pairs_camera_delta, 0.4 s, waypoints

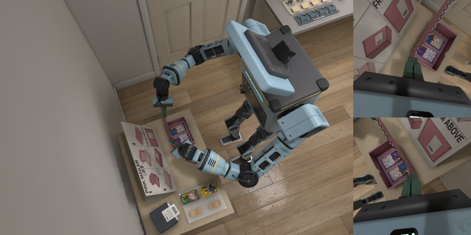R -72 -16 1578, 6 80 59, -100 4 4, 1. L 3 169 1497, -27 0 96, 76 -62 21, 1. Base. Camera 1576, -5 -38 -92

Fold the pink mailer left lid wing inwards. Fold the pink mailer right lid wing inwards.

R: position x=+8 y=+0 z=+0 rotation rx=+1.2 ry=+7.2 rz=+16.0 grip=+1 | L: position x=+5 y=-6 z=+1 rotation rx=-1.0 ry=-6.8 rz=-16.2 grip=+1 | base forward=+0 left=+0 turn_left=+0.0
